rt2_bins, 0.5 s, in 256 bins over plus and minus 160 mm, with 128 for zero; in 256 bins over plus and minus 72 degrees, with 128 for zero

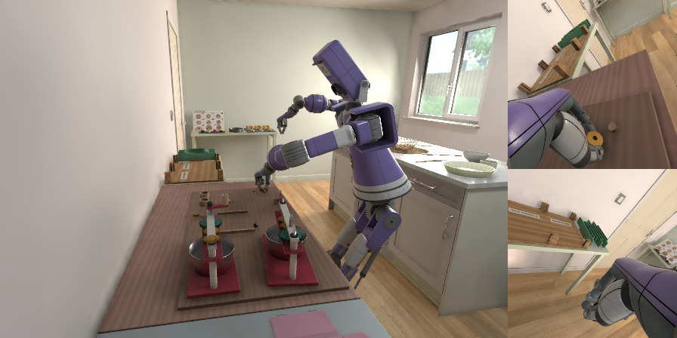R 374 -519 274, 0 0 -100, 86 -50 0, 0, tips 15 42 124, 23 51 126, 6 51 125, -10 41 60. L 472 -66 30, 4 1 -100, -71 70 -2, 10, tips 15 -31 124, 15 -66 125, 6 -45 63, -10 -43 55. Base. Camera 390 1323 542, 9 -96 -28, -100 -9 0

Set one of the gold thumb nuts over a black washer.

0 128 128 128 128 128 128 255 128 128 128 128 128 128 128 128 128 128 128 128 129 130 125 101 153 124 255 128 128 128 128 128 128 128 128 128 128 128 128 128 128 128
